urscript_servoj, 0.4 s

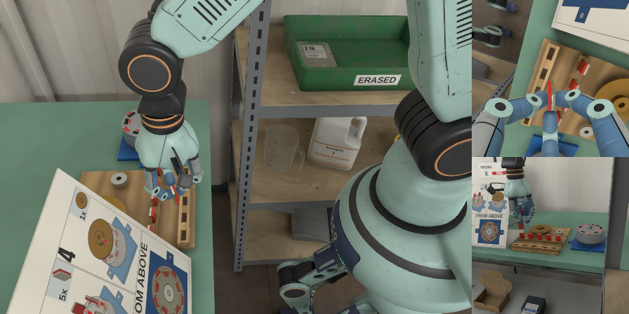R joints 2 11 117 1 44 7, 398 -15 112, 0 1 -100, 98 -18 0, 11, tips 0 -10 146, 9 7 147, -17 10 146. Torso joints 269. Base. Camera 336 367 584, -8 -69 -72, -100 8 4
servoj([0.0422, 0.1954, 2.0387, 0.0206, 0.7663, 0.1286])
rq_move(235)
set_thumb([0.000, -0.010, 0.146])
set_index([0.009, 0.007, 0.147])
set_middle([-0.017, 0.010, 0.146])
set_torso([0.269])
set_base([0.000, 0.000, 0.0000])

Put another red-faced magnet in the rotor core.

servoj([0.2073, 0.2810, 1.8783, 0.0509, 0.8527, -0.7211])
rq_move(255)
set_thumb([0.000, -0.003, 0.143])
set_index([0.001, -0.002, 0.142])
set_middle([-0.017, 0.010, 0.147])
set_base([0.000, 0.000, -0.0001])
